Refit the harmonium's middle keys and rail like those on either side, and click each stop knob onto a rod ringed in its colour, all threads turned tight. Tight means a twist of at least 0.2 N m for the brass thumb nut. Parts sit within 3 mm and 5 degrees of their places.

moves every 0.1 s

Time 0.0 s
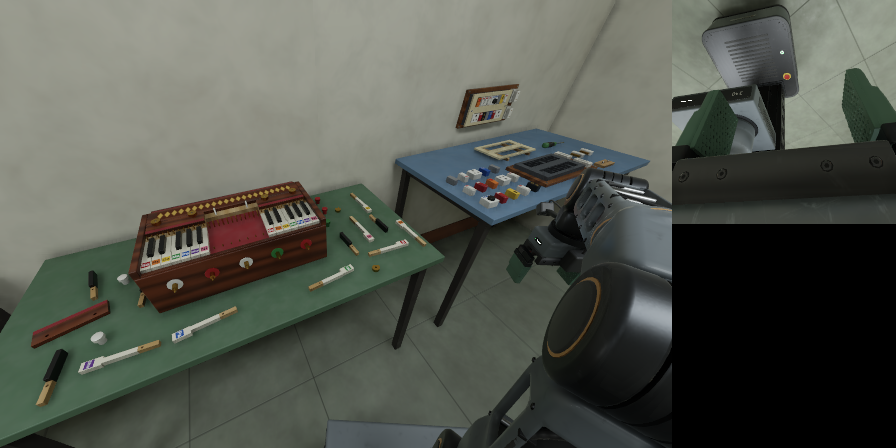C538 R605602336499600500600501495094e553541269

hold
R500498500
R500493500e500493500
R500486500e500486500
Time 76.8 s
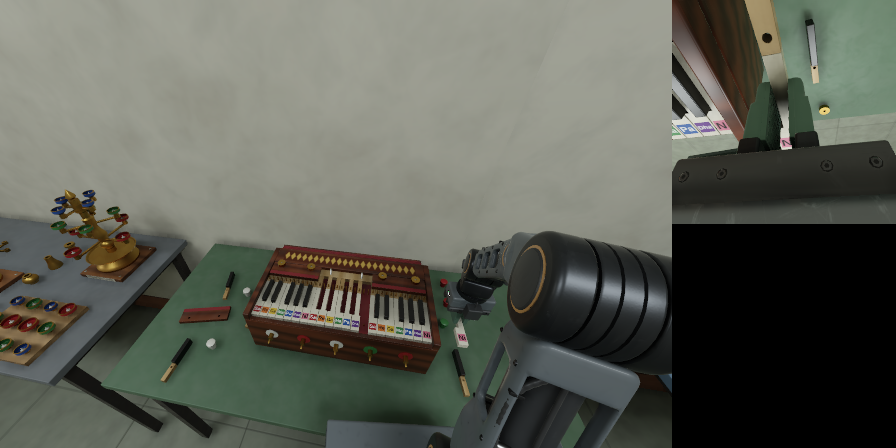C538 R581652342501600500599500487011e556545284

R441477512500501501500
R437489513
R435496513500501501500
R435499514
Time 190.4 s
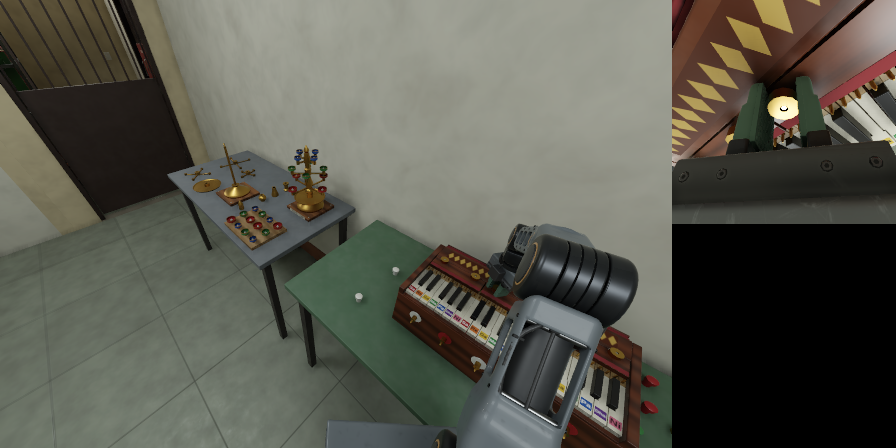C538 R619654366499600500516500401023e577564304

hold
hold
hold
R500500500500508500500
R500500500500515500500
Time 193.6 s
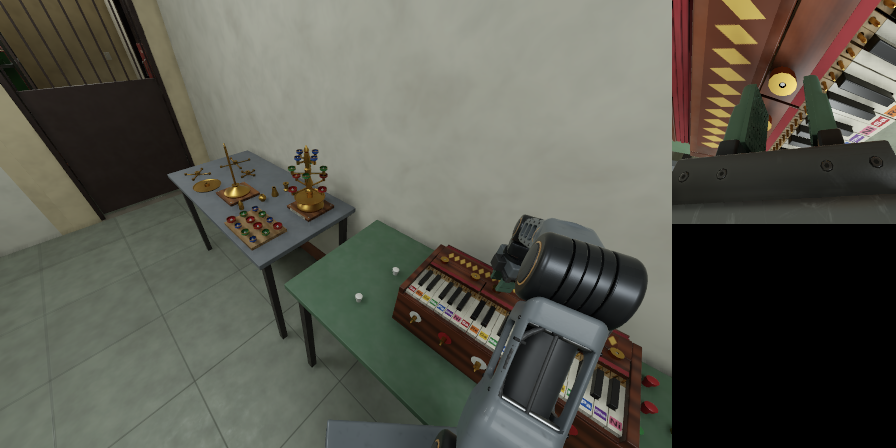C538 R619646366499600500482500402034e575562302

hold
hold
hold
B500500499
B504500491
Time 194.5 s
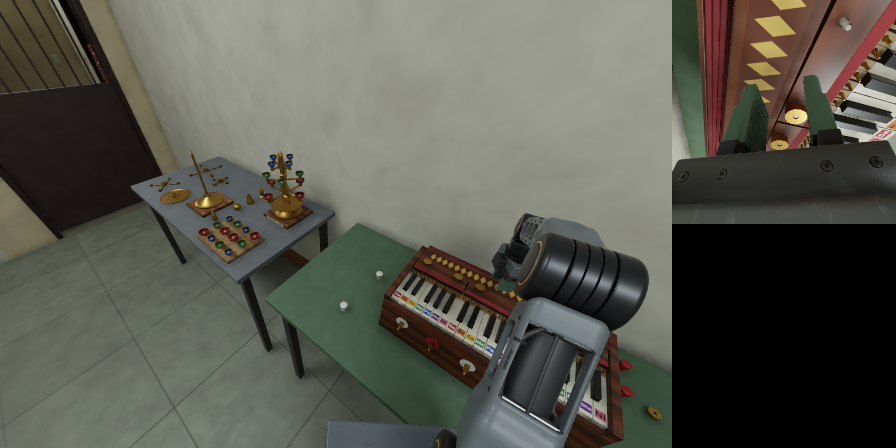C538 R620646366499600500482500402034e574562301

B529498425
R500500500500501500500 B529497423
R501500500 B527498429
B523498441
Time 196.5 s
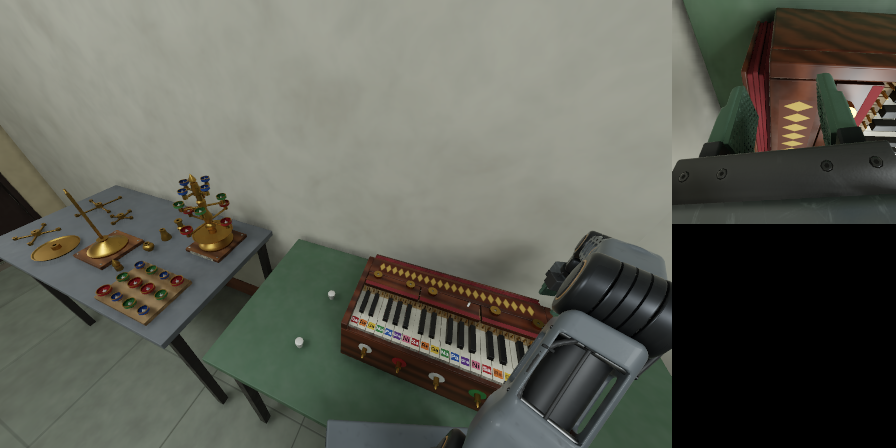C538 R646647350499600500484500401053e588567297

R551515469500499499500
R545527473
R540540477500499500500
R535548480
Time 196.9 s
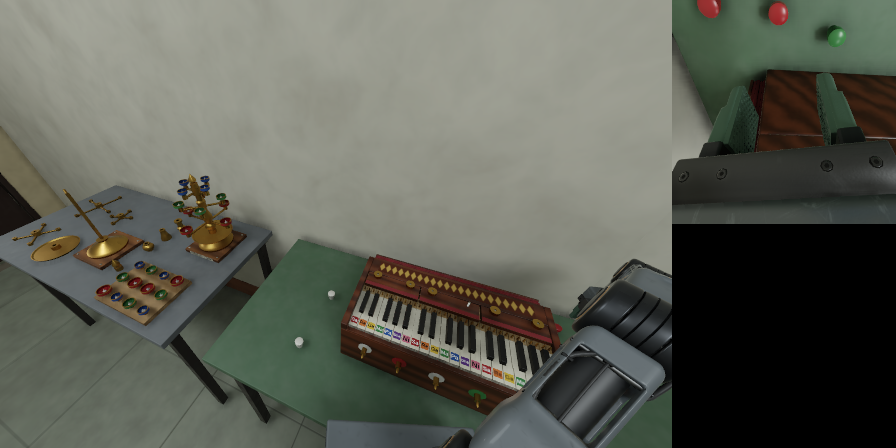C538 R668660337499600500485500401053e600578294

R533551481500499499500
R531552482
R529550483
R523543487
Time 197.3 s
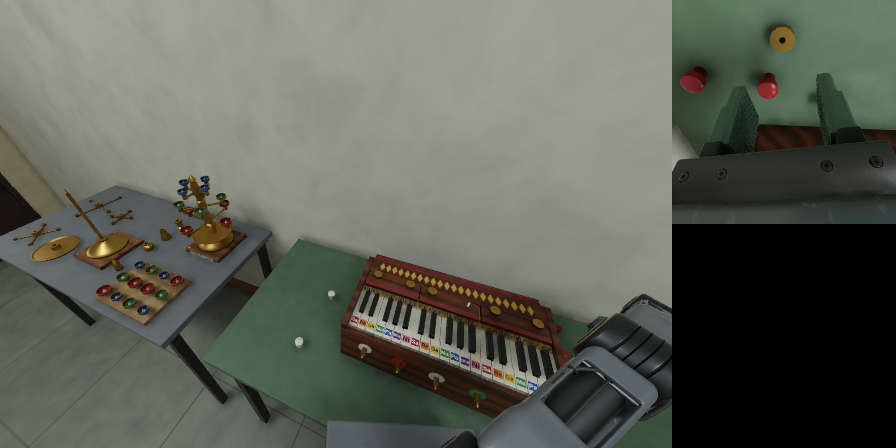C538 R680681330499600500486500401053e610596293

R516533491
R507518497
R502506499
hold
hold
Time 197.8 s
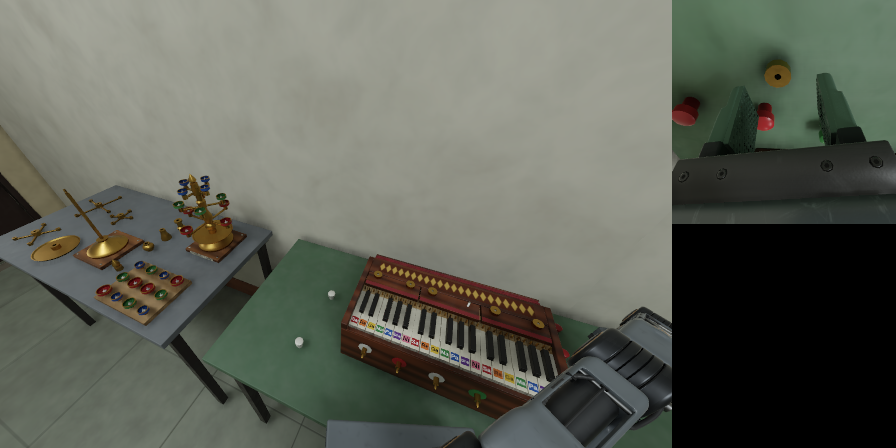C538 R683688328500600500486500401053e613606292

R501511503500499500486
R502521505
R501524504
R501518502
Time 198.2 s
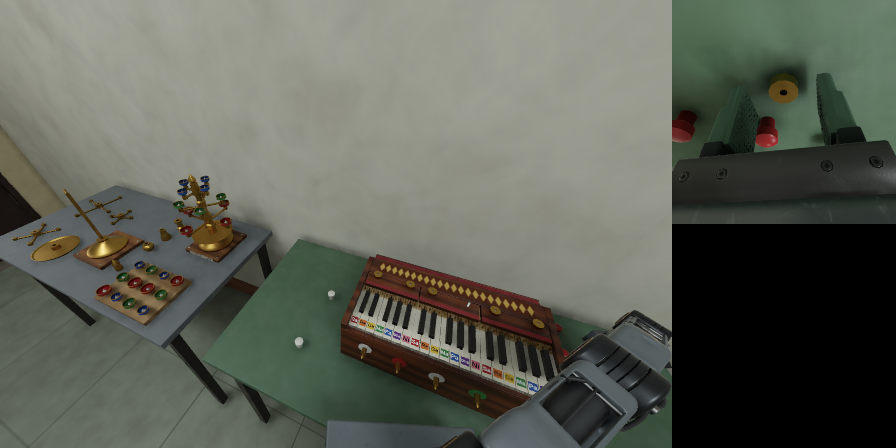C538 R684694329499600500487500401051e614613293

R500511500
R500506500
R500502500
hold
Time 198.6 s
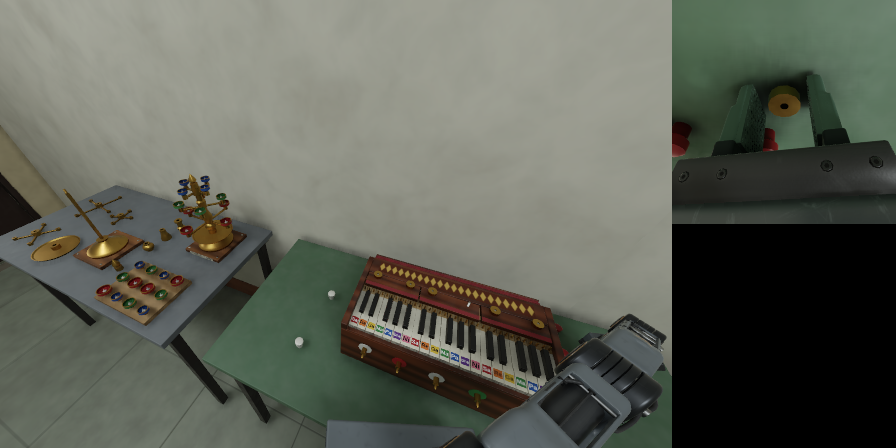C538 R684698329500600500487500401039e614616293

hold
R500500500500500499461
hold
hold
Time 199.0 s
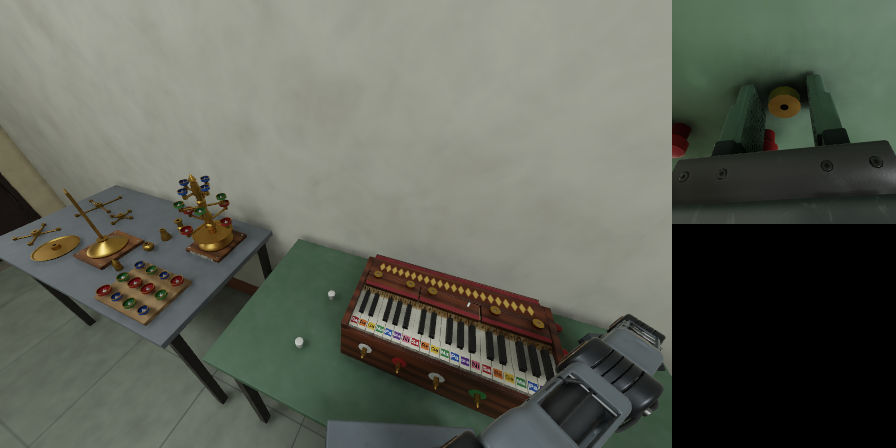C538 R684698329500600500487500401039e614615293

hold
hold
hold
hold
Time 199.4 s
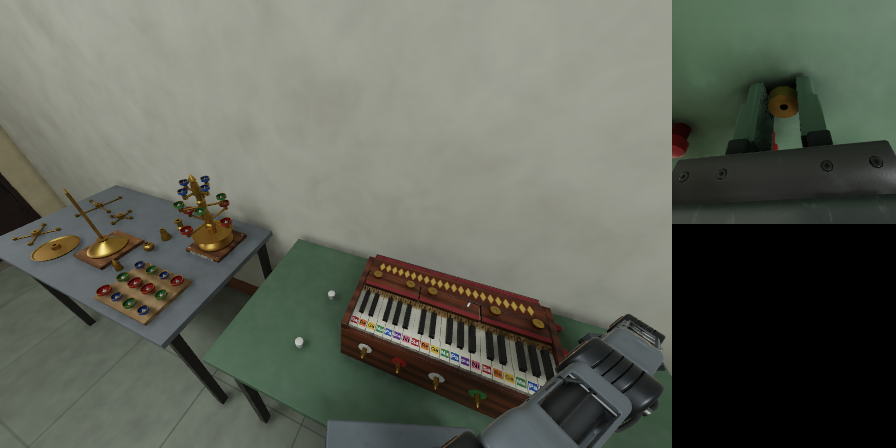C538 R684698329500600500487500401024e614615293

hold
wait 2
R500486500
R498471500500499500500
R491456502500494500500
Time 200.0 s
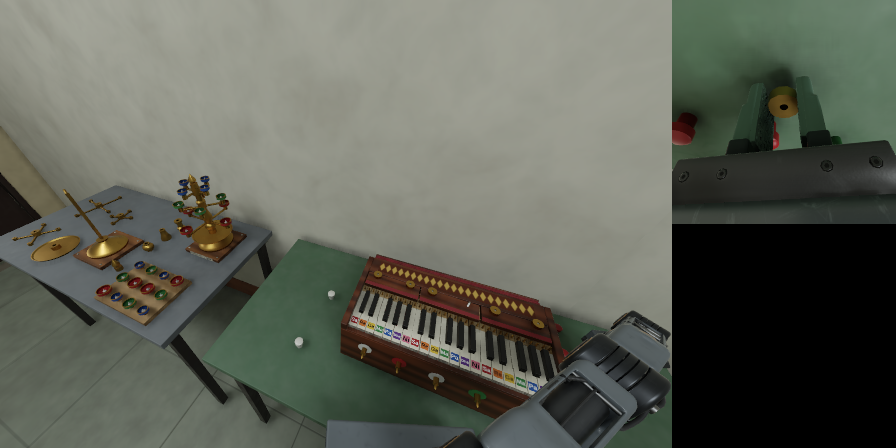C538 R684692329501600500487500401023e613610293

R482450505499487501500
R474446507499480501500
R467446509499474501500
R463447510500471500500
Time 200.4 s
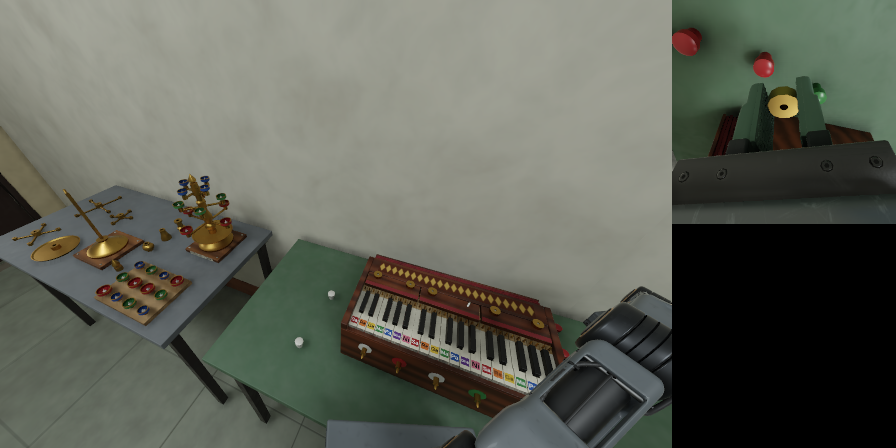C538 R674670332500600500514500401023e606586293

R461450511500469500500
R457455511499466501500
R454462512499464501500
R450473514499461501500
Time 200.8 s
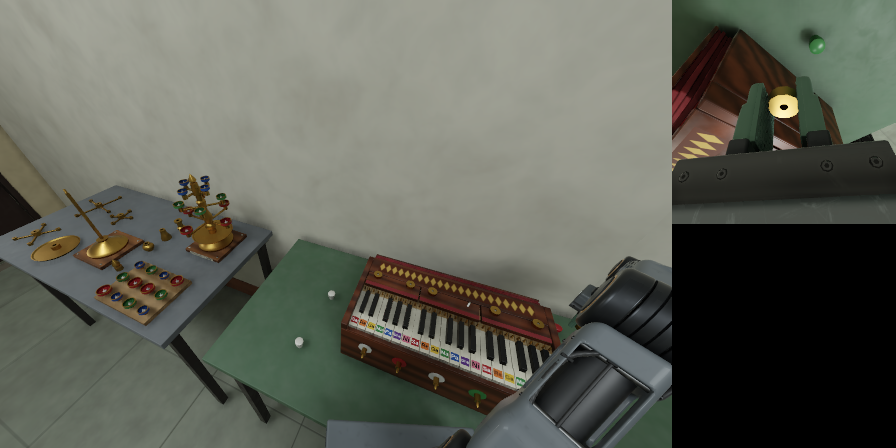C538 R656651337501600500558500419023e592567291

R447483515499458501500
R446493515499457501500
R447498515500457500500
R446500515500457500500
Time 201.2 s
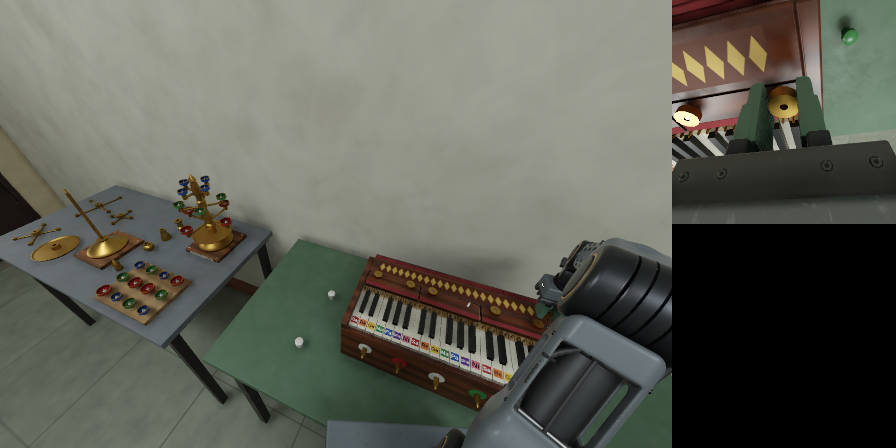C538 R634647343501600500594499467023e579557291

R446500515500458501500
R447500515500458501500
R447500515500457501500
R448500515500458500500
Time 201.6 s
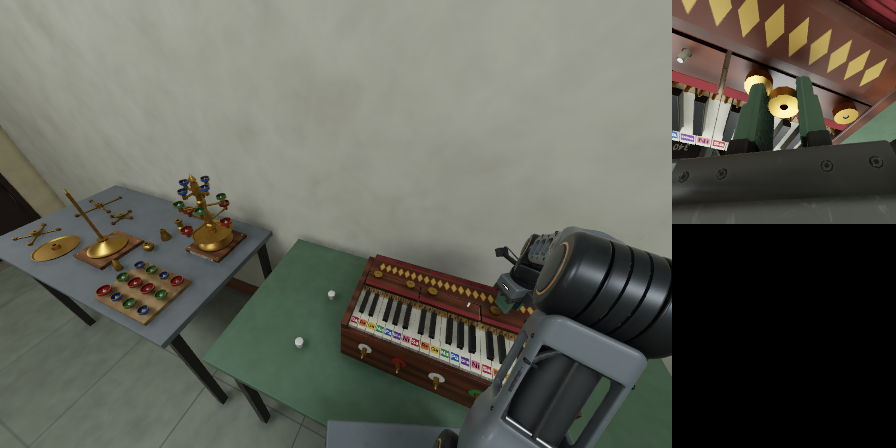C538 R611647349500600500596500529023e568551290

R450501514499460500500
R461505510499469500500
R474508507500479501500
R488506504500490501500
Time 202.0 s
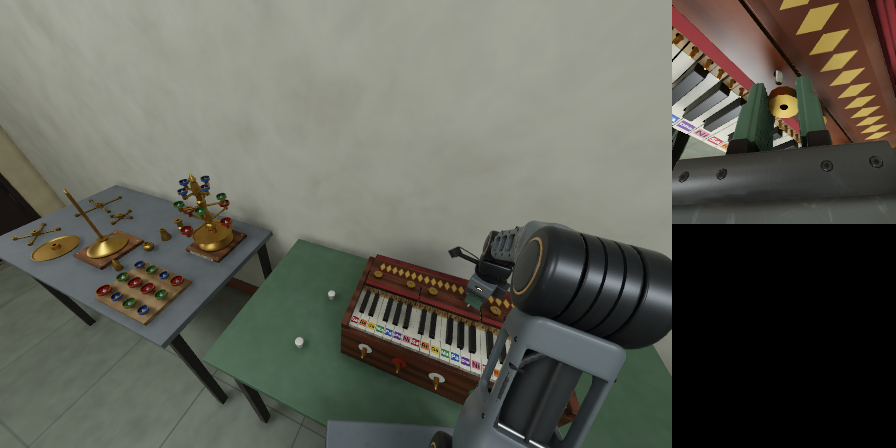C538 R595649353500600500573500568023e562550291

R496503501500497500500
hold
hold
hold
hold
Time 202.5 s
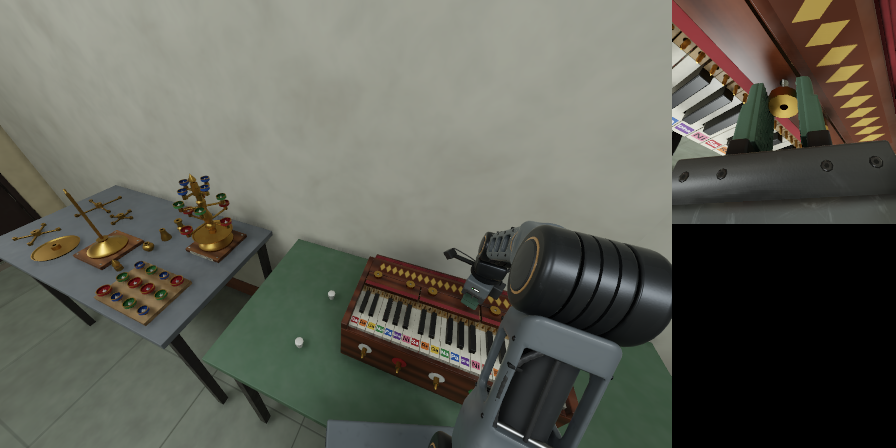C538 R594649353500600500571500570023e562550292

hold
R501501501500500501500
R501503501
R500504501
R500504500
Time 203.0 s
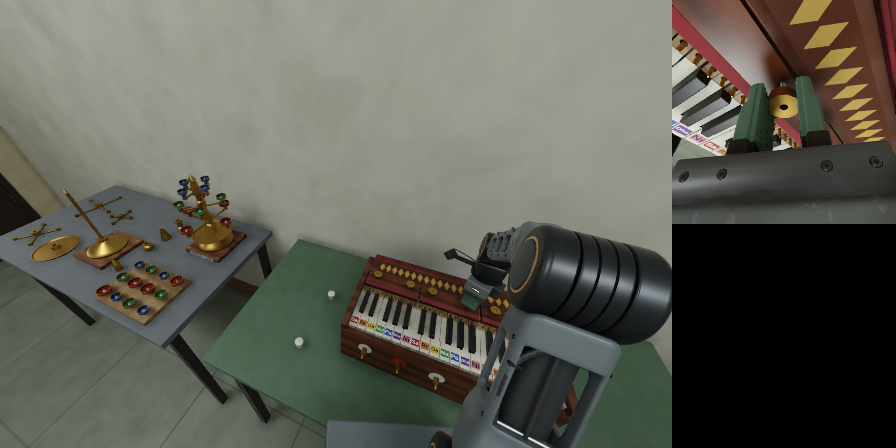C538 R594651353499600500571501570023e562550292

R500504500
R500504500
R500504500
R500503500
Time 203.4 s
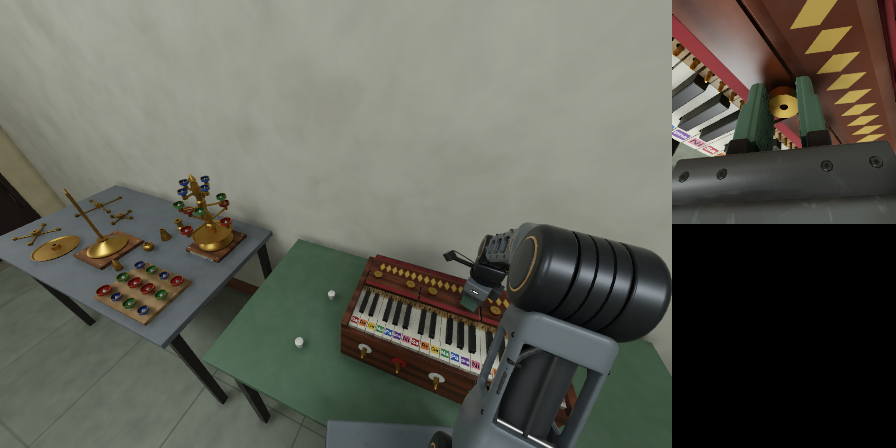C538 R594652353499600500571501570023e563551293

R500502500
hold
hold
R500501500500523500504
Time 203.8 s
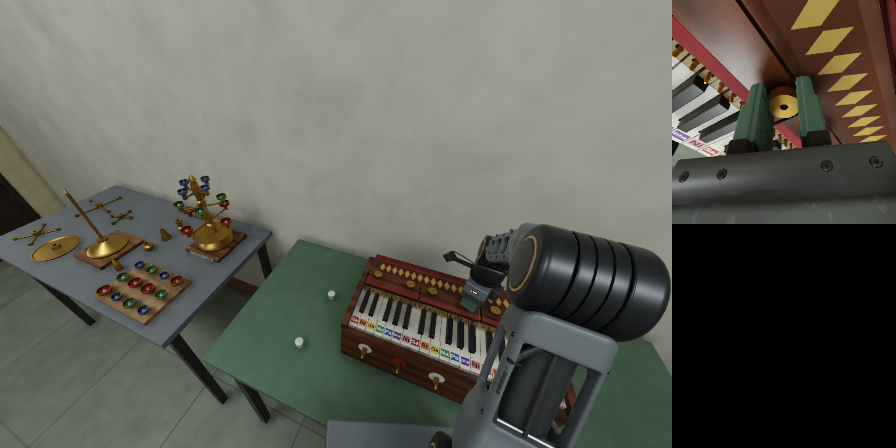C538 R594653353499600500573501568023e563551293

R500501500500545500500
R500501500500556500500
R500501500500558500500
R500501500500557500500
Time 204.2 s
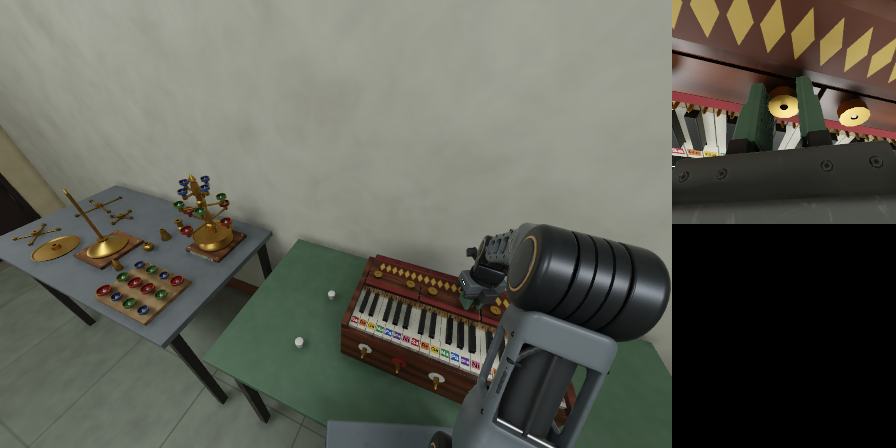C538 R594653353499600500600501495024e563551293

R500501500500556500500
R500501500500557500500
R500501500500557500500
R500501500500557500500
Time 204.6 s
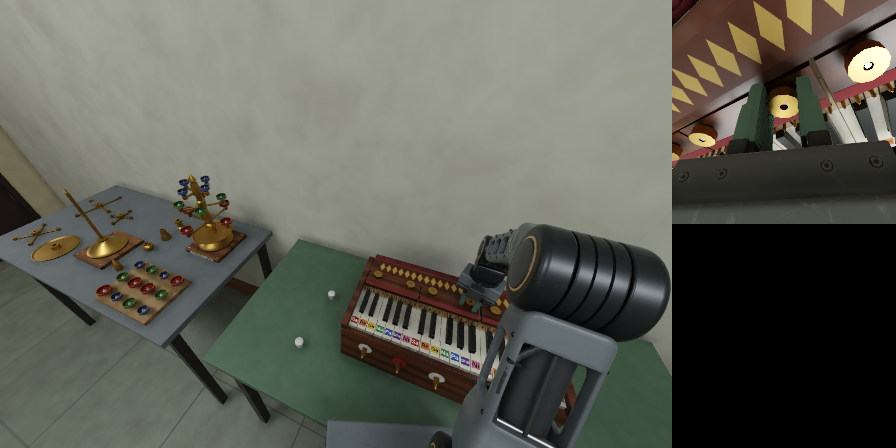C538 R594653353499600500564500423024e563551293

R500501500500557500500
R500501500500556500500
R500501500500554500500
R500501500500542500500
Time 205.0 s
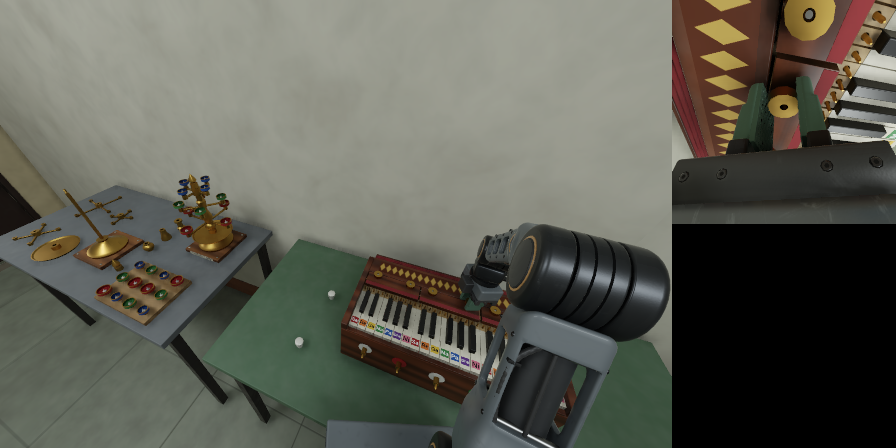C538 R594653353499600500491500400024e563551293

R500501500500527500500
R500501500500521500500
R500501500500519500500
R500501500500519500500
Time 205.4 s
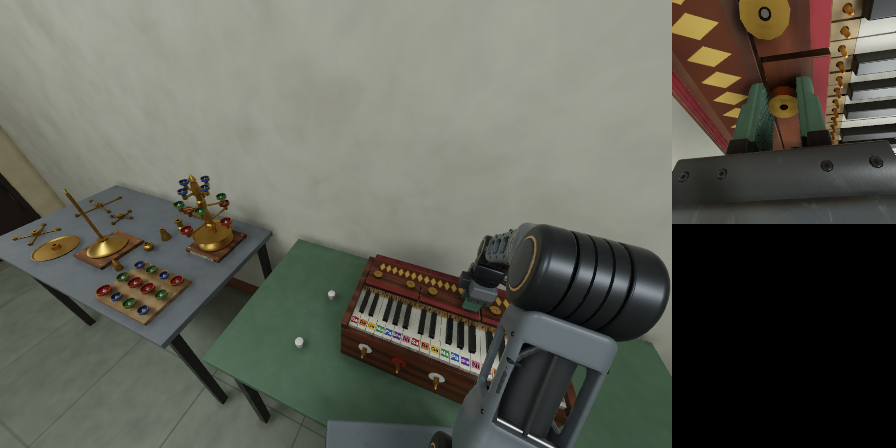C538 R594653353499600500461499408024e563551293

R500501500500521500500
R500501500500534500500
R500501500500547500500
R500501500500555500500
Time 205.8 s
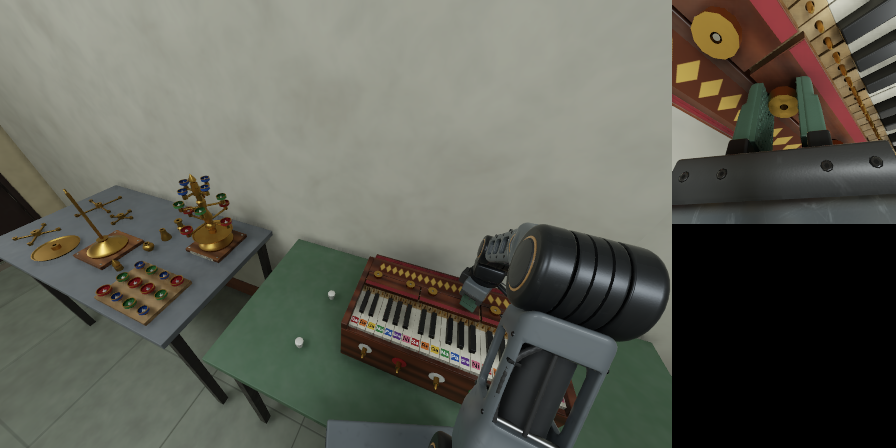C538 R594653353499600500425499434024e563551293

R500501500500556500500
R500501500500557500500
R500501500499554500510
R500501500499535500508
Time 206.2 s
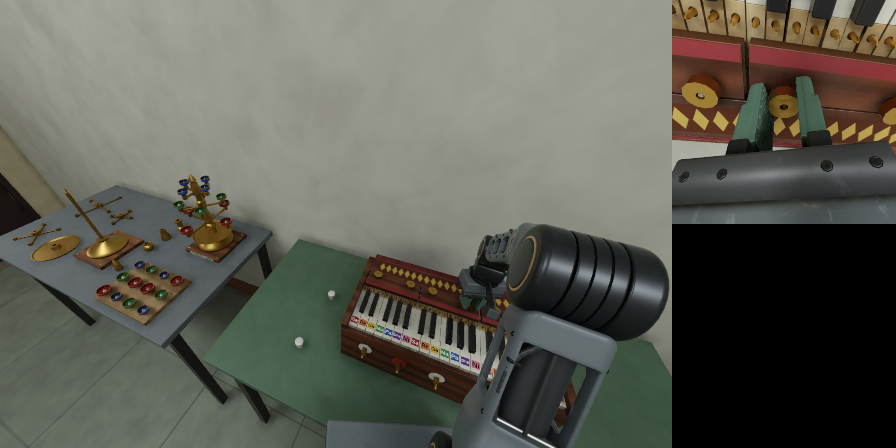C538 R594653353499600499401499515024e563551294

R500501500500510500500
R500501500500478500500
R500501500500453500500
R500500500500441500500
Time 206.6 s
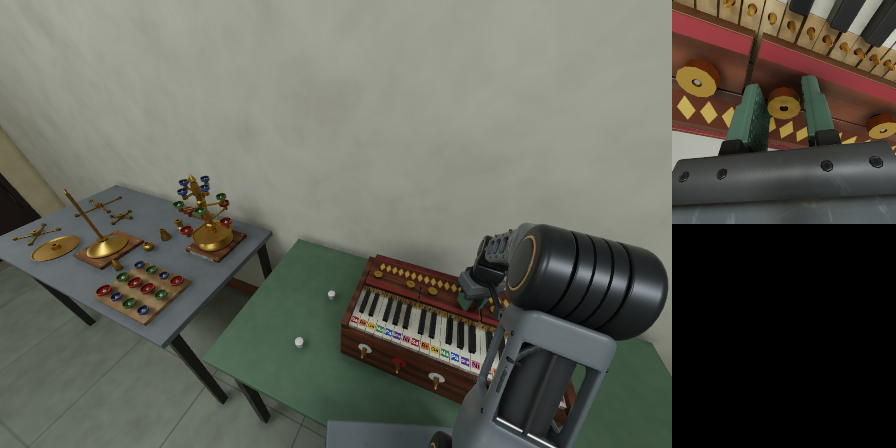C538 R594653353499600499403499476032e563551294

R500500500500438500500
R500500500500439500500
R500500500500439500500
R500499500500439501500
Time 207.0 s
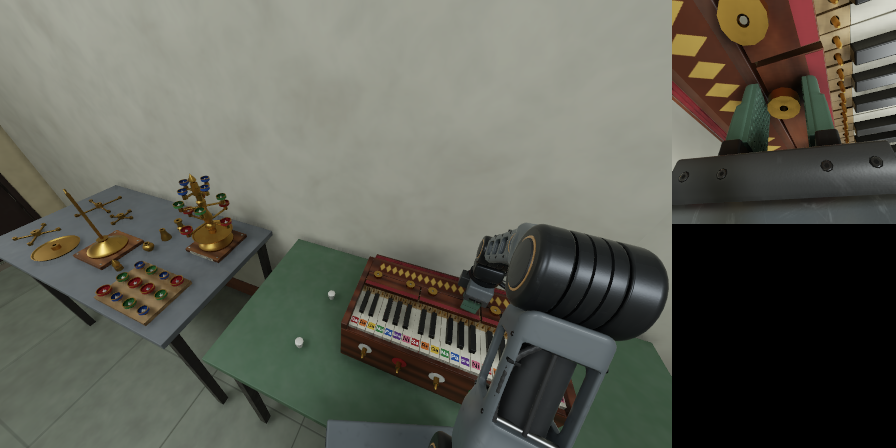C538 R594653353500600499458499409032e563551294

R500499500500439501500
R501500500500438500500
R500500500500439500500
R500500500500439500500
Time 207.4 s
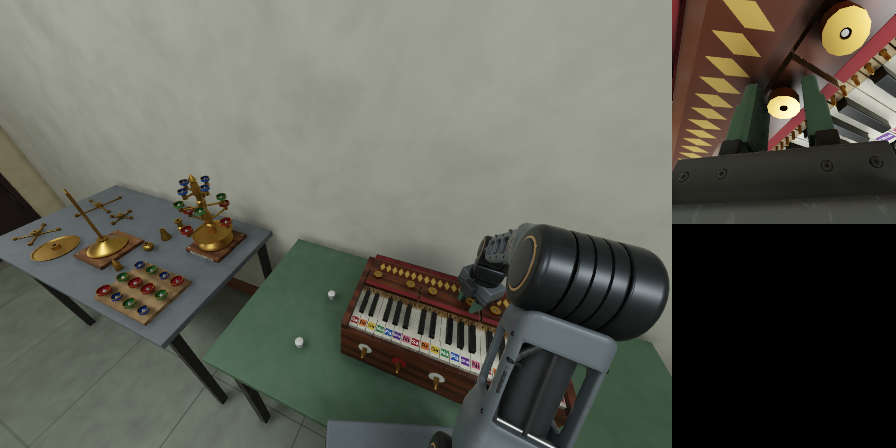C538 R594653353499600499544500410032e563551294

R500500500500438500500
R500500500500439500500
R500500500500439500500
R500500500500439500500
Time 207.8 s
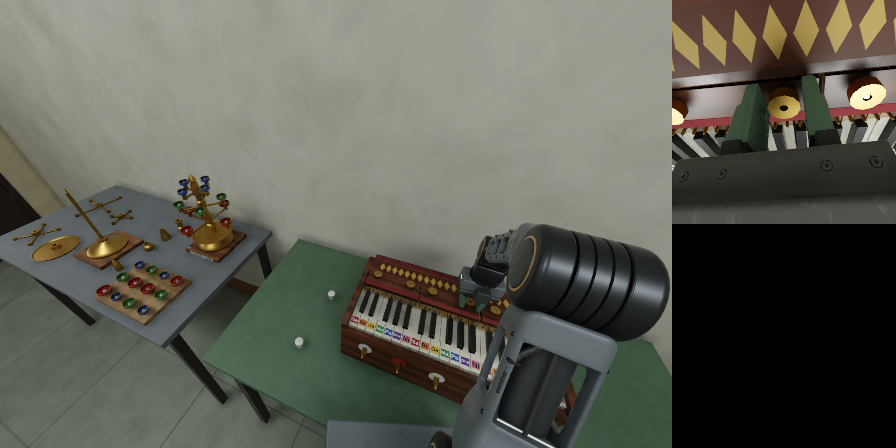C538 R594653353500600500594500467032e563551293

R500500500499439500500
R500500500499439500500
R500500500500439501500
R500500500500438501500
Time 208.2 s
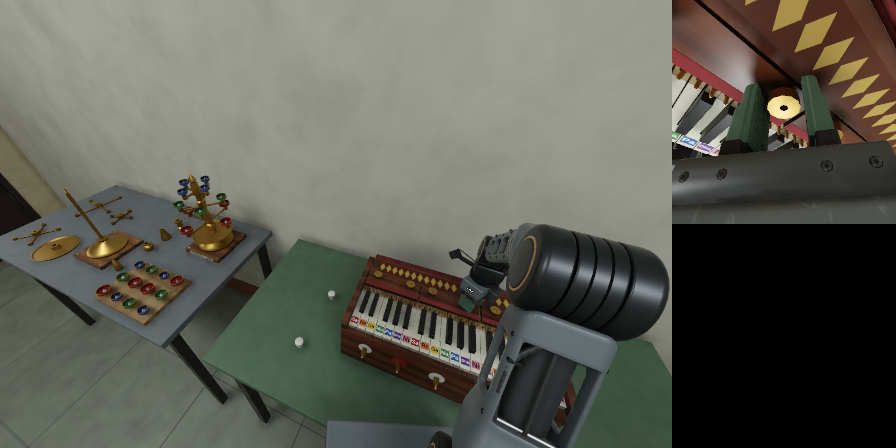C538 R594653353499600499585501552032e563551294

R500499500500438500500
R500500501500440500500
R500500500500439500500
R500500500500438500500
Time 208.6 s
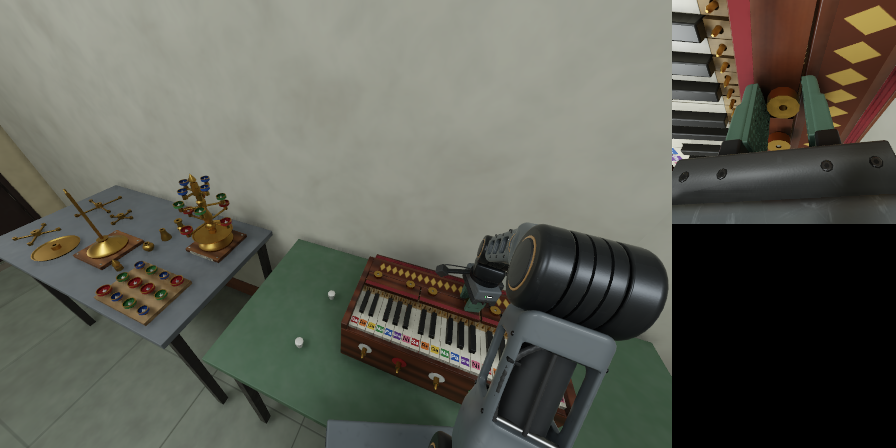C538 R594653353499600499502501600032e563551294

R500499500500438500500
R500500500500439501500
R500500500500443501488
R500500500500464500500
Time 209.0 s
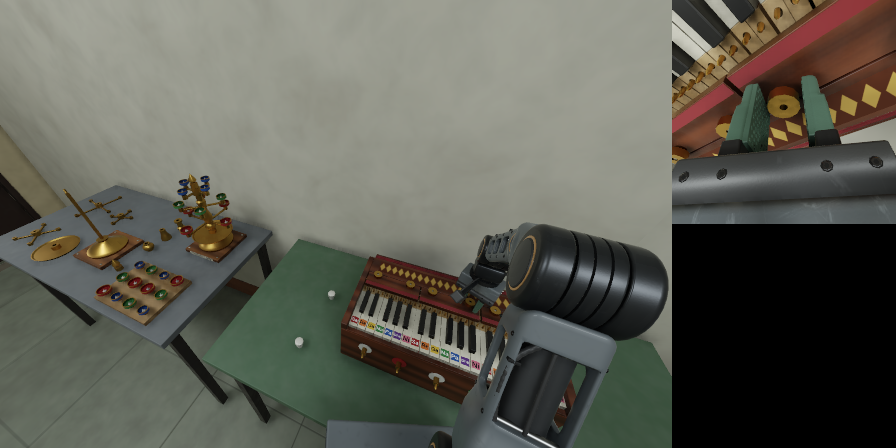C538 R594653353499600499427500568032e563551294

hold
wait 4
R500500500500500500492
hold
hold
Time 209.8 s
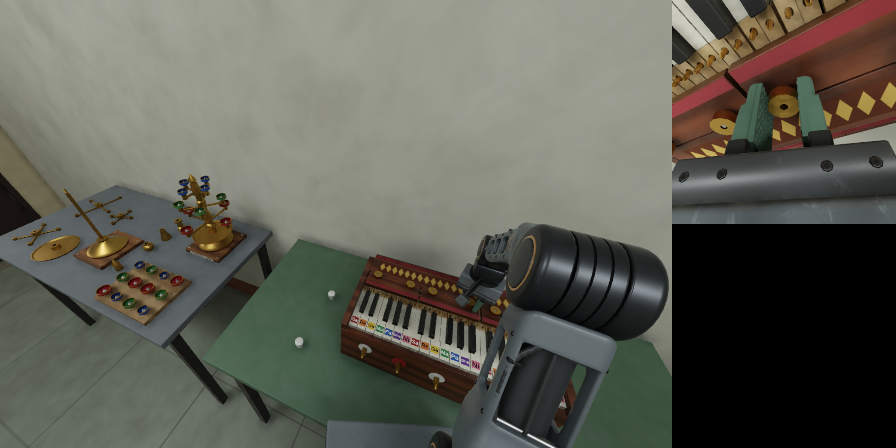C538 R594653353499600499424500565025e563551294

R500500500500525500500
R500500500500549500500
R500500500500559500500
R500500500500561500500
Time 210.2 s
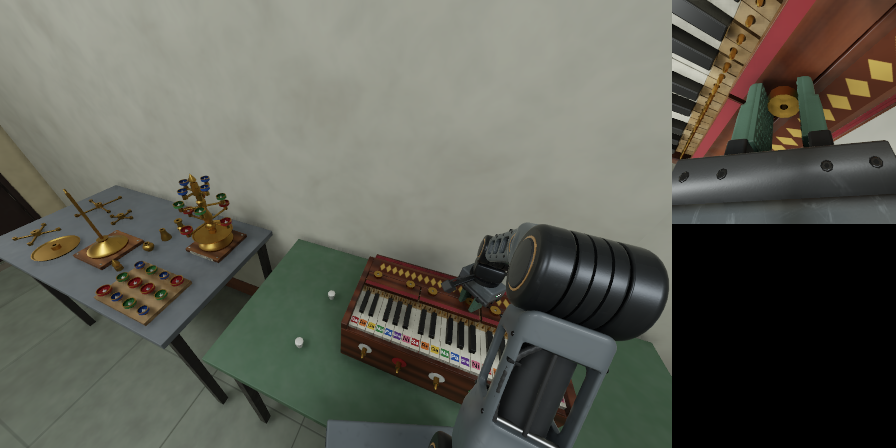C538 R594653353499600499461501592025e563551294

R500500500500561500500
R500500500500561499500
R500500500500560499500
R500500501500561500500
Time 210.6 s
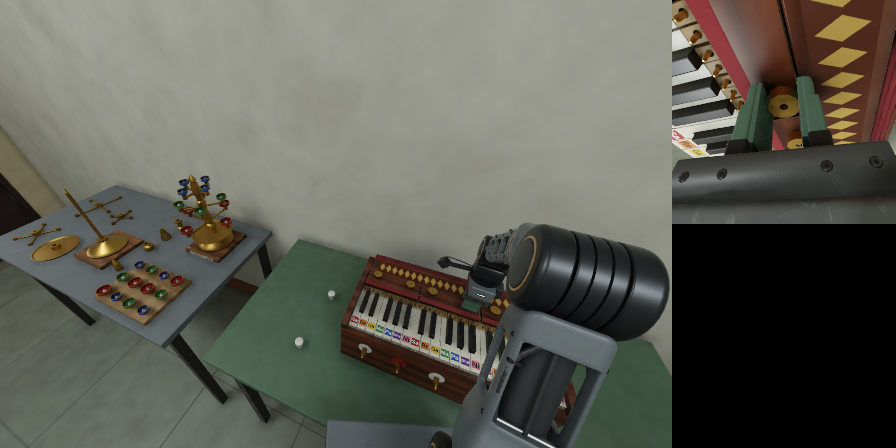C538 R594653353499600499546501589025e563551294

R500500501500561500500
R500500501500561499500
R500500501500562499500
R500500501501561500500
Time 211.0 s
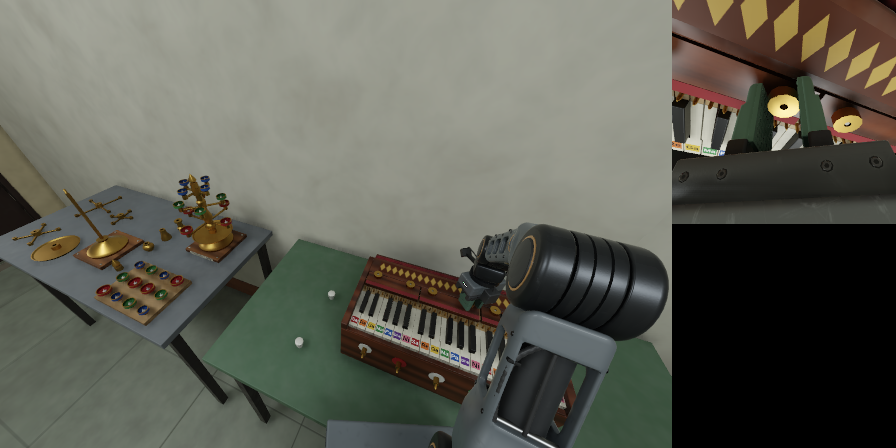C538 R594653353499600499600501509025e563551294

R500500501501561500500
R500500501500562499500
R500500501500561499500
R500500501500560500500
